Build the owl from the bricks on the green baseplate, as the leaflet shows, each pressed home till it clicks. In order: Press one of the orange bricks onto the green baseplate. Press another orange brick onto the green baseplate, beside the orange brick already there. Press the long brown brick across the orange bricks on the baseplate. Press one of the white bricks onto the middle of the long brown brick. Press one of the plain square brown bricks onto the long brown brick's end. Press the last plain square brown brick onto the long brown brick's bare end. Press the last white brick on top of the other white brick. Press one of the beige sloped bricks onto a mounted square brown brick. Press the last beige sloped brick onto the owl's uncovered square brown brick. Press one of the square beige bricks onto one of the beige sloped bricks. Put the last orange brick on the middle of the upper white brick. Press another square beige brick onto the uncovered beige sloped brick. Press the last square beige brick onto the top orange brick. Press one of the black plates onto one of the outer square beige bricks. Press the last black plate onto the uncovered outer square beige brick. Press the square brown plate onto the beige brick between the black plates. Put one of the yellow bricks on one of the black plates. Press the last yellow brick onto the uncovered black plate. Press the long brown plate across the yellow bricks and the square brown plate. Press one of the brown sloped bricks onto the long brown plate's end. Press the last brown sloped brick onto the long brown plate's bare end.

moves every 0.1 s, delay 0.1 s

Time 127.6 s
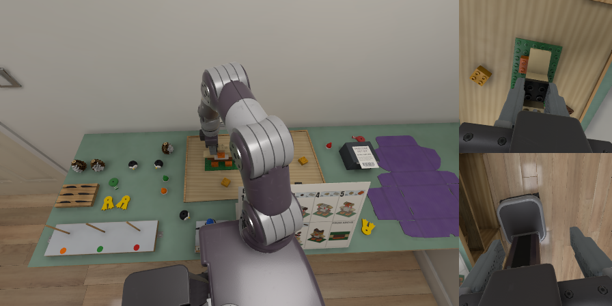C555 R603655214500600500518500402094e569538204 L487685383500600500494500600038e502570347 E581557

hold
L500498499
L500492499
L501486499
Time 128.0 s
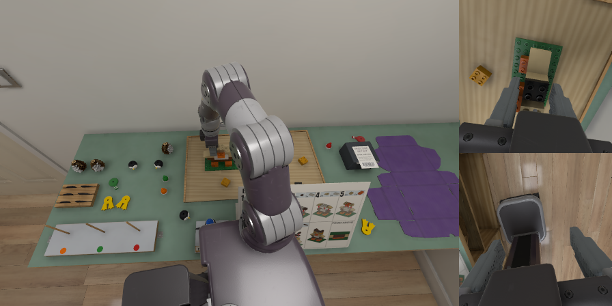C555 R603655213500600500518500402094e569538204 L487685383500600500494500600044e502570347 E581557

L503479498
L507476497500500500504
L520480493
L535488488
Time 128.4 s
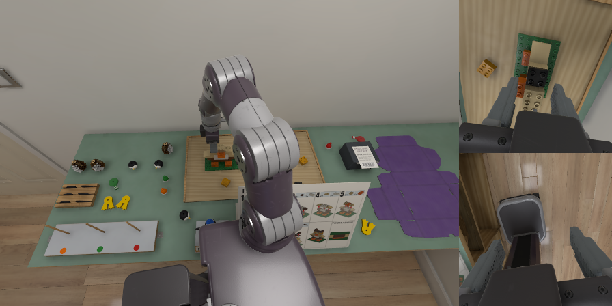C555 R603655213500600500518500402094e569538204 L489676382500600500494500600048e504564344 E581557

L545496484
L550502483500501499500
L552507482
L552509482
